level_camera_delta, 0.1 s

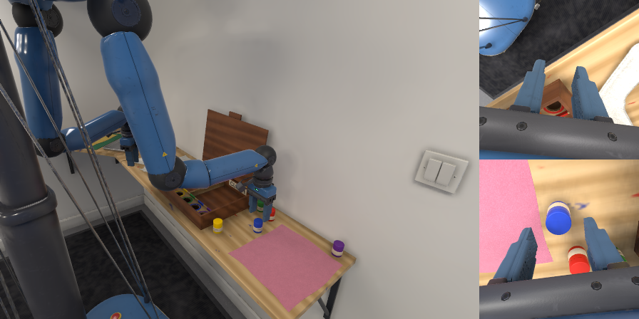R 98 549 771, 0 100 1, -66 0 75, 58. L -458 501 1061, 0 100 0, 8 0 100, 34. Base. Camera 627, 2 40 91, 100 -5 0

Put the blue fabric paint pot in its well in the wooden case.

R500505500500500500500 B500500500
